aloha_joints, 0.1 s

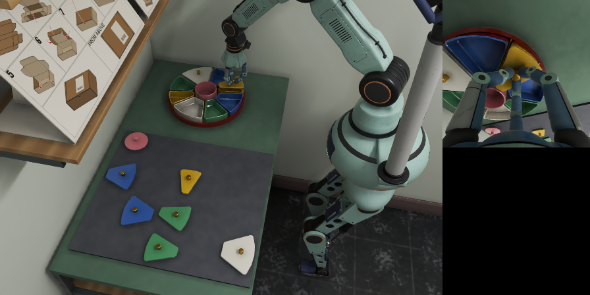R joints 22 39 97 3 38 -150, 485 -200 83, 1 0 -100, -58 81 -1, 9, tips 0 -13 146, 11 6 146, -11 7 146. Torso joints 308. Base. Camera 266 1047 1177, 14 -63 -77, -98 -21 0
[0.384, 0.683, 1.693, 0.057, 0.671, -2.616, 0.07, 0.000, -0.013, 0.146, 0.011, 0.006, 0.146, -0.011, 0.007, 0.146, 0.308, 0.000, 0.000, 0.000]

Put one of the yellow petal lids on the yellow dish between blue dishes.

[0.377, 0.693, 1.686, 0.048, 0.674, -2.593, 0.00, 0.000, 0.001, 0.139, -0.007, -0.004, 0.135, 0.007, -0.004, 0.134, 0.308, 0.000, 0.000, 0.000]
